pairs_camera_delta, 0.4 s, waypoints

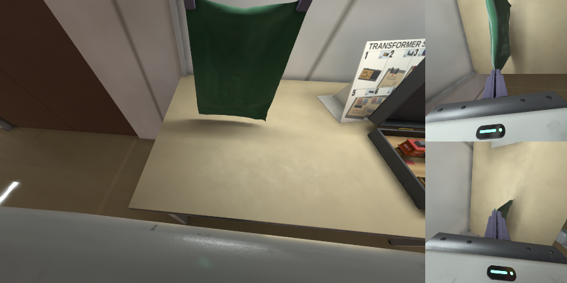R 207 -316 321, 2 32 95, -7 95 -31, 2. L -54 -331 332, 2 32 95, -7 95 -32, 2. Base. Head 6 54. Camera 1268, 0 -58 -81

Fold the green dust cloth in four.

R: position x=+0 y=+0 z=+0 rotation rx=-0.8 ry=+0.1 rz=+0.0 grip=-1 | L: rotation rx=+0.1 ry=+0.0 rz=+0.0 grip=-2 | base forward=+0 left=+0 turn_left=+0.0
